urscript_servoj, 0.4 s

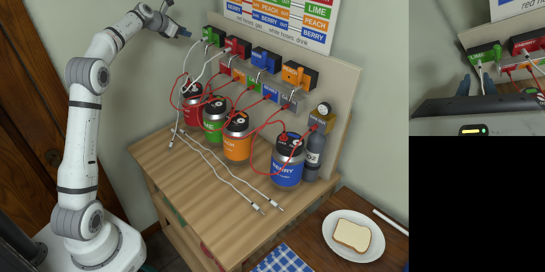R joints -19 35 58 -40 44 -116, 835 163 466, 81 -19 -56, -35 -92 -19, 30. Torso joints 491. Base. Camera -83 -614 966, 57 47 -67, 56 -82 -9
servoj([-0.3323, 0.6022, 1.0104, -0.6947, 0.7601, -2.0297])
rq_move(185)
set_torso([0.491])
set_base([0.000, 0.000, 0.0000])

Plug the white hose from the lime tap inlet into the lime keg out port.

servoj([-0.4187, 0.3516, 1.2862, -0.5616, 0.8940, -1.6217])
rq_move(160)
set_base([0.000, 0.000, 0.0004])
